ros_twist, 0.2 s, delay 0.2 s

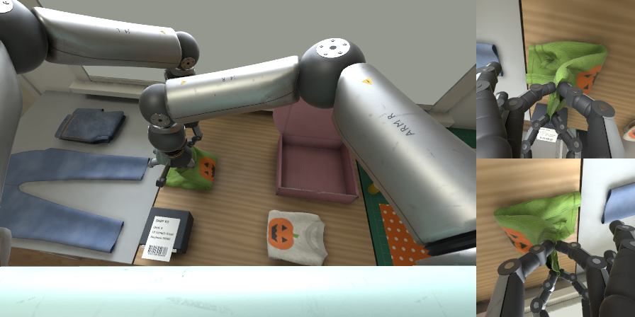R 471 186 129, 26 16 -95, 16 96 21, 0, tips 0 -11 145, 23 78 145, 0 5 144, -23 79 145. L 554 174 128, -16 12 -98, -8 -99 -11, 0, tips 0 12 144, 23 -78 145, 0 -6 144, -23 -77 145. Base. Head 0 57. Camera 126 2 702, 54 0 -84, 0 -100 0

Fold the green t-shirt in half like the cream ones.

right_twist: {linear: {x: 0.010, y: 0.055, z: -0.048}, angular: {x: 0.03, y: -0.01, z: 0.02}}
right_gripper: {position: 0.000}
right_thumb: {thumb_x: 0.000, thumb_y: 0.000, thumb_z: 0.000}
right_index: {index_x: 0.000, index_y: 0.000, index_z: 0.000}
right_middle: {middle_x: 0.000, middle_y: 0.000, middle_z: 0.000}
right_ring: {ring_x: 0.000, ring_y: 0.000, ring_z: 0.000}
left_twist: {linear: {x: 0.010, y: 0.055, z: -0.047}, angular: {x: 0.00, y: 0.00, z: 0.00}}
left_gripper: {position: 0.000}
left_thumb: {thumb_x: 0.000, thumb_y: 0.000, thumb_z: 0.000}
left_index: {index_x: 0.000, index_y: 0.000, index_z: 0.000}
left_middle: {middle_x: 0.000, middle_y: 0.000, middle_z: 0.000}
left_ring: {ring_x: 0.000, ring_y: 0.000, ring_z: 0.000}
cmd_vel: {linear: {x: 0.000, y: 0.000}, angular: {z: 0.00}}
head: {pan: 0.00, tilt: 0.00}
